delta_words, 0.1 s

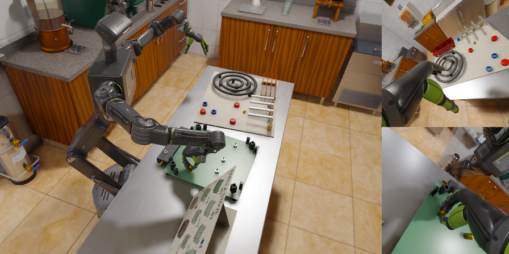R 26 997 883, -1 100 0, -90 -1 43, 10, tips 15 30 124, 24 55 125, 6 55 125, -10 40 63, -21 40 57. L 52 780 1567, 0 100 0, -100 0 3, 96, tips 15 12 123, 21 -106 124, 4 -106 125, -13 -107 122, -28 -104 102. Base. Camera 1948, 2 65 76, 100 -3 0

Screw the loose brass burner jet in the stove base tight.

R right 0 cw 16 close 10t501513496i499493498m500493497r500500498l500500499 L right 0 tipaway 0 B500500500
